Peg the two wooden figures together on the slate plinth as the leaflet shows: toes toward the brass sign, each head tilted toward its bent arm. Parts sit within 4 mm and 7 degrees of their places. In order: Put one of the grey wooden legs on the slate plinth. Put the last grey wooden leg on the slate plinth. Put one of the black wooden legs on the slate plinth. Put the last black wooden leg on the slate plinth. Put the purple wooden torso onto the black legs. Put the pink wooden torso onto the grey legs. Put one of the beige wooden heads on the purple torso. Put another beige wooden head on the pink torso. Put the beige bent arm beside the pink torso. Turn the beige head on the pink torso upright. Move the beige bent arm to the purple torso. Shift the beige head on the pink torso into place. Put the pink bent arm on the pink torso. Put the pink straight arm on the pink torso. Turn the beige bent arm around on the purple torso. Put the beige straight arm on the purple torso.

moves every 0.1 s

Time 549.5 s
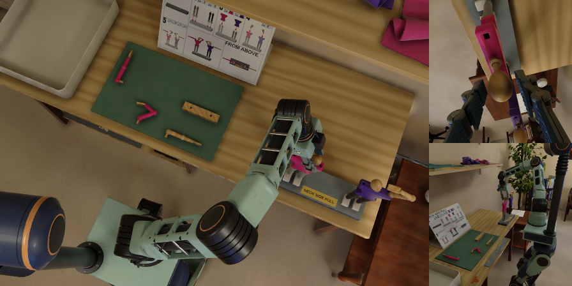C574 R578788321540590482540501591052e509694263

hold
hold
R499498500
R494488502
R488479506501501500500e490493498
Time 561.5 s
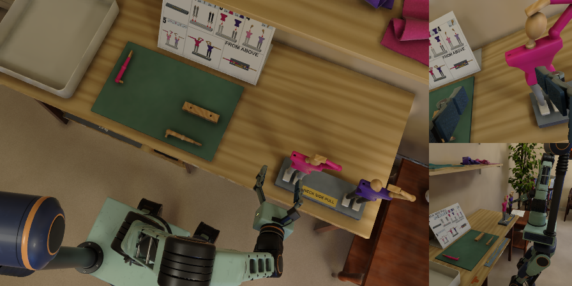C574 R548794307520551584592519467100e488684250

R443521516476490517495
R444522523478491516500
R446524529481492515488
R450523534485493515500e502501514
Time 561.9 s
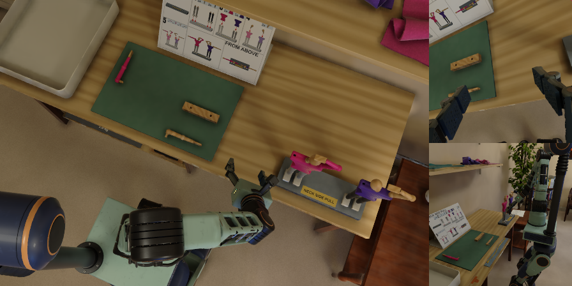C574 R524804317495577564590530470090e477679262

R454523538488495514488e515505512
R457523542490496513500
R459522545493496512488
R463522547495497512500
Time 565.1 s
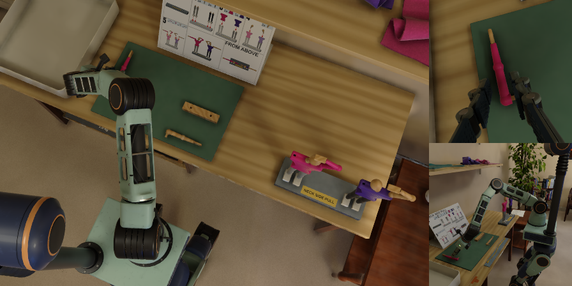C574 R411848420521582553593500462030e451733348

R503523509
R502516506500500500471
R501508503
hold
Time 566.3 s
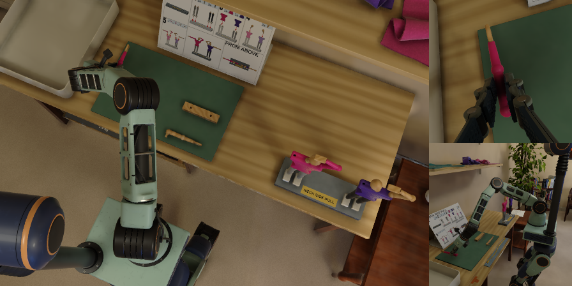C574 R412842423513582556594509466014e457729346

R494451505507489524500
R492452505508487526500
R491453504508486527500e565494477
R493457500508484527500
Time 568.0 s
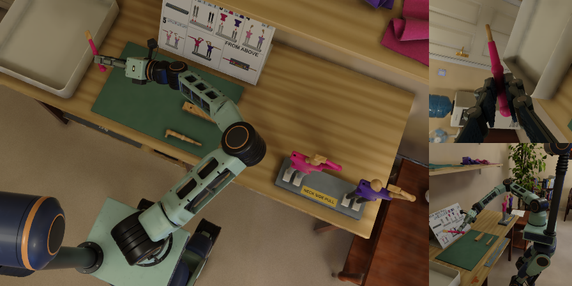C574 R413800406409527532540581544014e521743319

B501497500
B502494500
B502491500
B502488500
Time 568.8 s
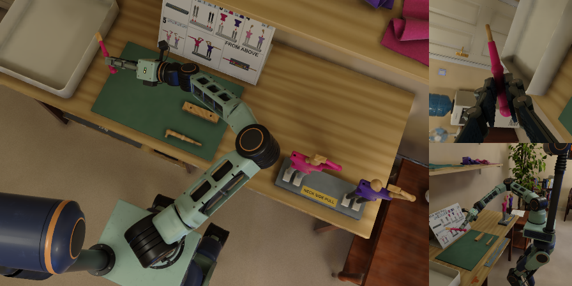C574 R423800404409527532540581543014e531743318

B506475500
B506473500
B507471500
B508469500
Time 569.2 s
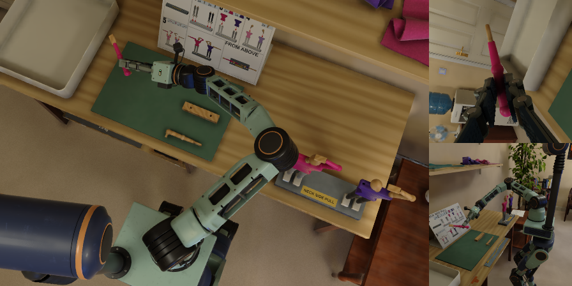C574 R435800403409527532540581544014e543743316

B508467500
B508465500
B508464500
B509463501
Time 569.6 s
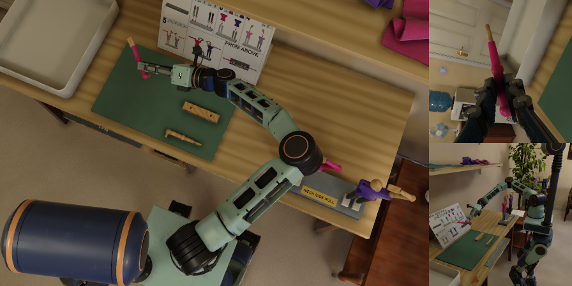C574 R450800400409527532540581543014e558743313

B509462501
B509461500
B509461500
B509461500
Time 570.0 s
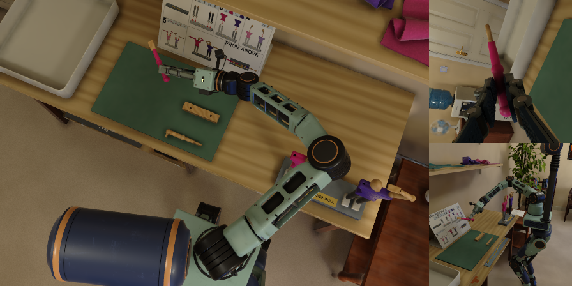C574 R467800397409527532540581544014e576743311

B509461500
B509461500
B509462500
B509463500
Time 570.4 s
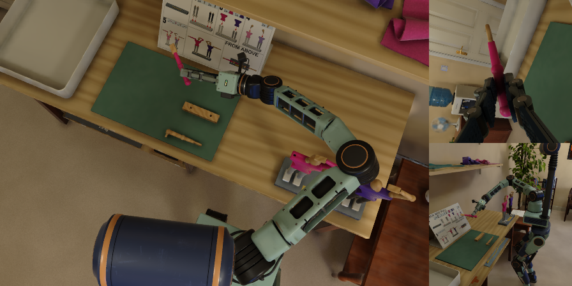C574 R485800394409527532540581544014e593743308

B508464500
B508465500
B508466500
B508468500
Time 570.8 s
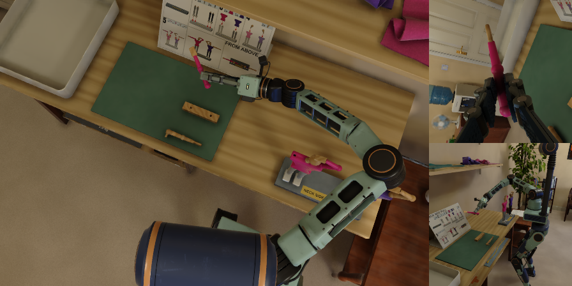C574 R500800392409527532540581544014e609743305

B507470500
B507472500
B506473500
B505476500
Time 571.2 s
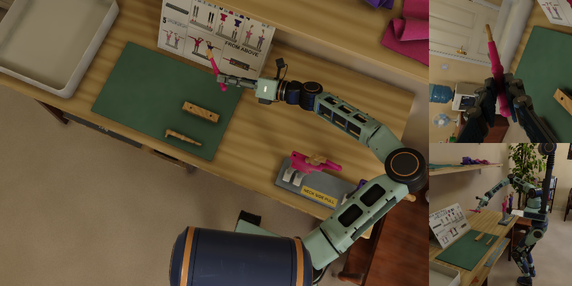C574 R513800390409527532540581544014e622743303

B505479501
B505482501
B504484500
B503486499
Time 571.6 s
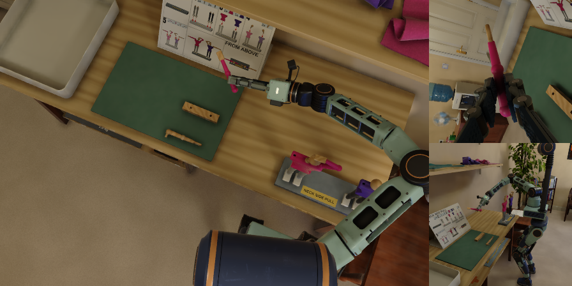C574 R521800388409527532540581544014e630743302

B502489500
B502493500
B501496500
hold
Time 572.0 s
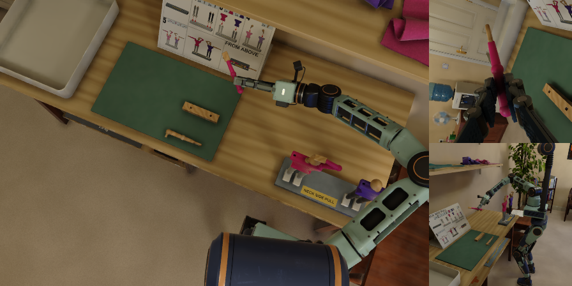C574 R525800388409527532540581544014e634743301

hold
hold
hold
R504499491502494502500
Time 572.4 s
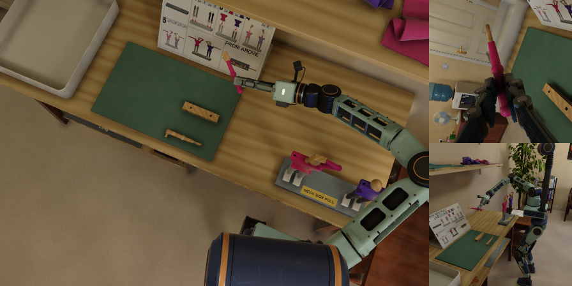C574 R525800388409527532540581544014e634743301

R508498481503488505500
R515496471503482507500
R520494462501477508500
R524492455497475507500
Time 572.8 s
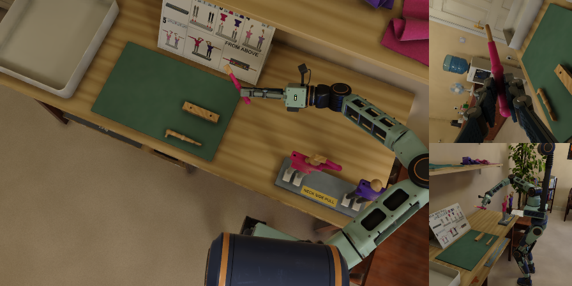C574 R531798375402518509520582554014e635746300

R527490451492475506500e499502502
R530486451486477504500e498498502
R531484453482479501500e497493501
R530483456479481498500e495489502
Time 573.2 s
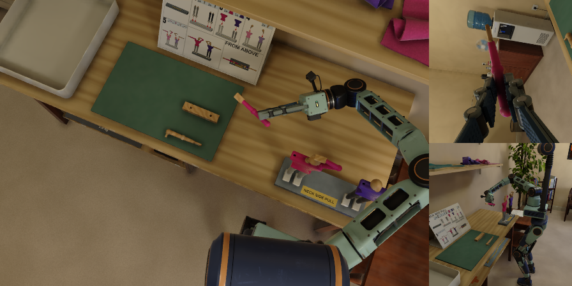C574 R544793354404511475499591540014e635744300

R529483458477482497500e495488501
R528484462477484497500e496491501
R525487466479486497500e497493500
R518497475485490497500e498499502
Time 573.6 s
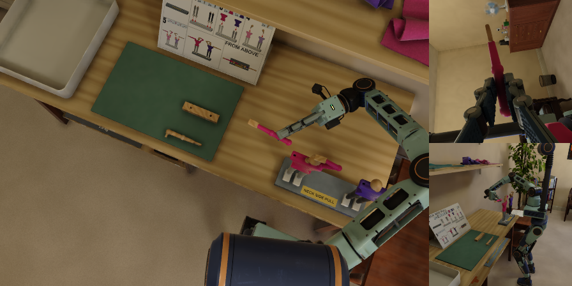C574 R556786338412503452499600508014e634739299

R510506485492493498500e499506504
R504507494496496500500e500507503
hold
hold
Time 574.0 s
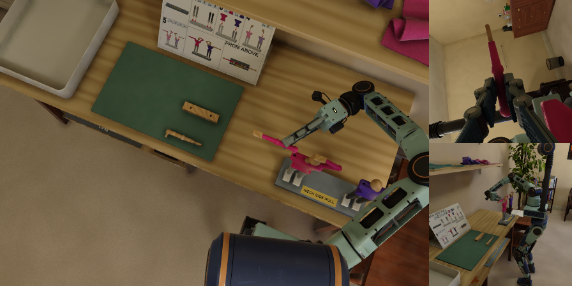C574 R559788334415500447500600500014e634741300

hold
R504506497501500499500
R507511494
R505511496
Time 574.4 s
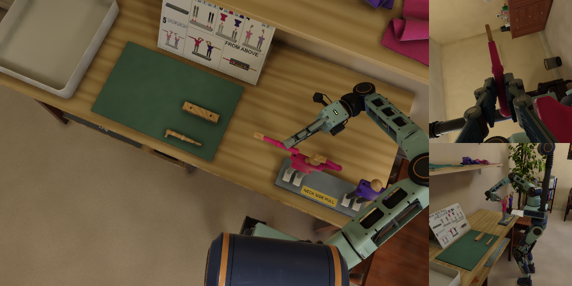C574 R560790333415501447501600501014e635741299

R502509499
R500507500
R500505500
R500505500
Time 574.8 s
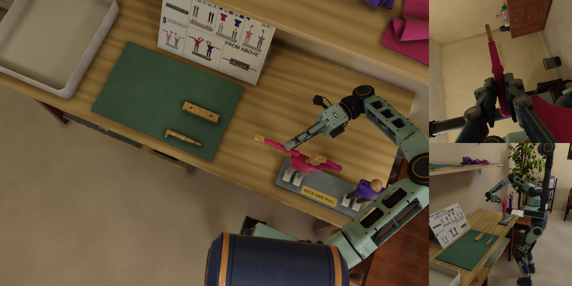C574 R561793332416501446500600501014e635743300

R500505500500500499500
R500504500
hold
hold
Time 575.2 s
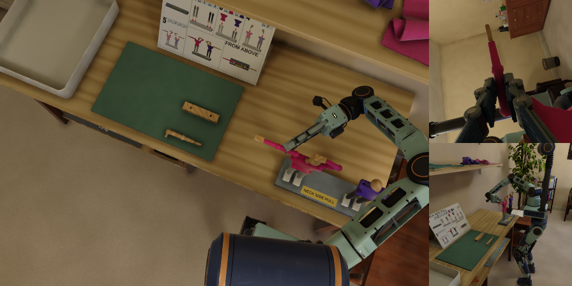C574 R561795332416501447501600501014e635744300

hold
R500505500
R500508500
R500506500
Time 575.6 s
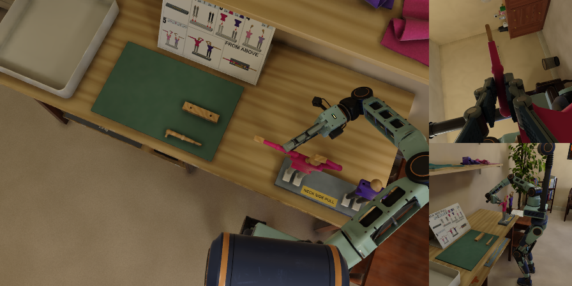C574 R561797332416501446501600500014e635745301

R500501500500500500516
hold
hold
hold
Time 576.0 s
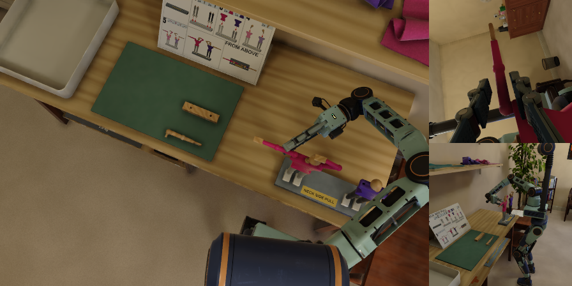C574 R561797332416501446501600500031e635745301

R501500501
R510500507
R521499512501501500500e502508501
R530493512504504500500e508501490
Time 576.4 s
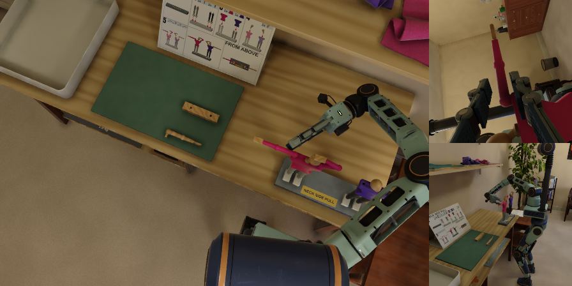C574 R567797336415502448501600502031e635746301

R535485507508508500500e515490476
R537477498514513500500e520474459
R540470491519517500500e522464443
R539467488521519500500
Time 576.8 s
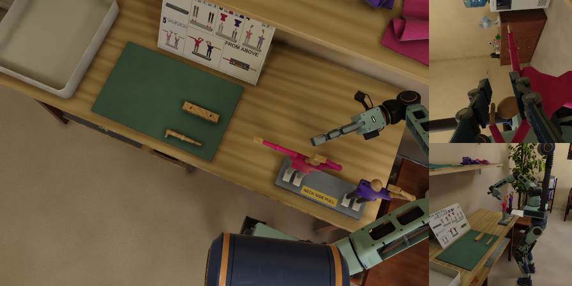C574 R584785334406513469505597525031e643736284

R537467486521518500500
R538467483522516500500
R540468479524512500500e502480439
R540474472525503498500e501490452
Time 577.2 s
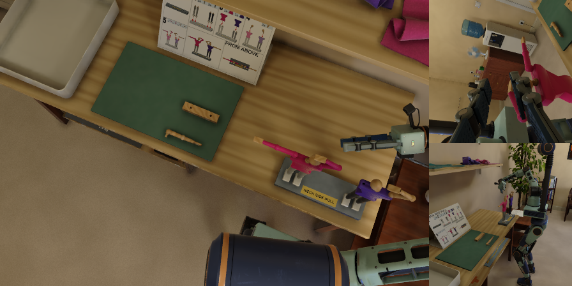C574 R600771325402520496514582555031e645723255

R540482467524494495500e500496467
R542491466523492490500e498495472
R546498465522495486500e495493469
R549502466521498484500e493493465
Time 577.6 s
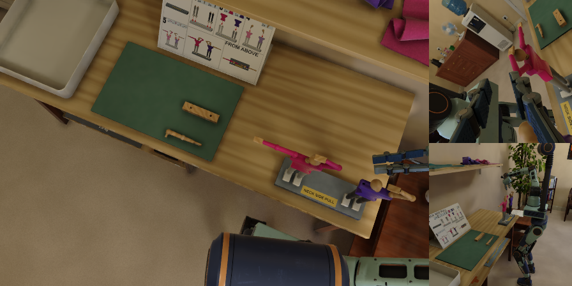C574 R620768310408538498521555581031e644719240

R550504468521500483500e492494463
R551505469521502482500e490495461
R551506469520503482500e488498460
R548507471519503483500e488501462
